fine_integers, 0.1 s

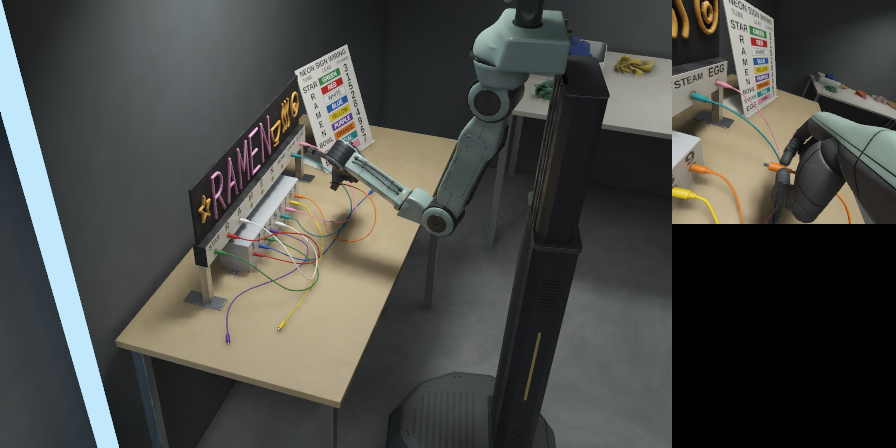R 504 -308 987, 24 -16 -96, -39 -92 5, 0, tips 23 41 129, 26 65 131, 8 54 76, -14 52 68. Base. Camera 230 1709 2305, 11 -80 -59, -99 -14 0
50449,-30781,98703,29445,-5886,4164,0,2294,4110,12881,2550,6540,13108,830,5377,7586,-1353,5210,6757,0,0,0

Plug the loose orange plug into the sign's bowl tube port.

55228,-31933,100841,29526,-4904,5476,0,2302,4796,12582,2651,5844,12707,828,5379,7578,-1351,5166,6834,-2,-1,-2
